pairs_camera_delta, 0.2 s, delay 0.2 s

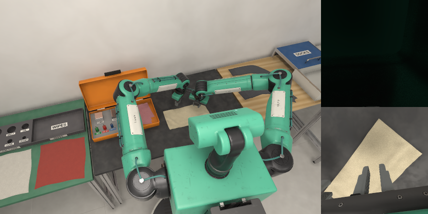R 230 -13 1332, 2 42 91, 91 36 -19, 20. L 111 -27 1348, -4 58 81, -53 68 -51, 20. Base. Camera 1142, 0 -61 -79

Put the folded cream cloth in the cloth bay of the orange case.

R: position x=-22 y=+35 z=-14 rotation rx=+5.8 ry=-12.3 rz=-21.3 | L: position x=+33 y=+1 z=+13 rotation rx=+1.0 ry=+14.4 rz=+20.4 | base forward=+0 left=+0 turn_left=+0.0
